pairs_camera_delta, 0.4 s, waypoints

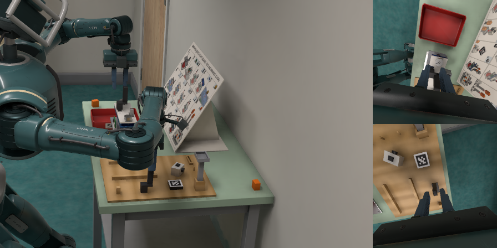R -103 116 1750, -7 91 41, 21 42 -88, 26. L -228 -133 2051, -7 91 41, 97 -3 23, 24. Base. Camera 930, 7 -91 -41

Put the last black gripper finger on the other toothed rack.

R: position x=-1 y=+28 z=+13 rotation rx=+0.2 ry=+0.1 rz=+0.1 | L: position x=+0 y=+0 z=+0 rotation rx=+0.1 ry=+0.7 rz=-0.5 | base forward=+0 left=+0 turn_left=+0.0
